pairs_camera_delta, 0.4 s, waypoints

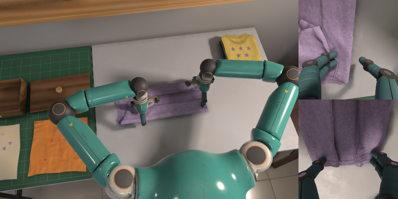R 243 -30 1251, 1 42 91, -18 -89 41, 109, tips 0 -64 145, 12 63 147, -12 63 147. L -33 79 1180, 3 56 83, 19 81 -55, 52, tips 0 35 145, 12 -34 147, -12 -34 147. Base. Camera 1140, 0 -42 -91

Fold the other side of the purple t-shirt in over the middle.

R: position x=-1 y=-2 z=+3 rotation rx=-0.2 ry=+0.1 rz=+0.0 grip=+17 thumb thumb_x=+0 thumb_y=-10 thumb_z=-2 index index_x=+0 index_y=+10 index_z=-2 middle middle_x=+0 middle_y=+9 middle_z=-1 | L: position x=+0 y=+0 z=+0 rotation rx=+0.8 ry=+0.1 rz=-0.1 grip=+1 thumb thumb_x=+0 thumb_y=+0 thumb_z=+0 index index_x=+0 index_y=+0 index_z=+0 middle middle_x=+0 middle_y=-1 middle_z=+0 | base forward=-1 left=+0 turn_left=+0.0
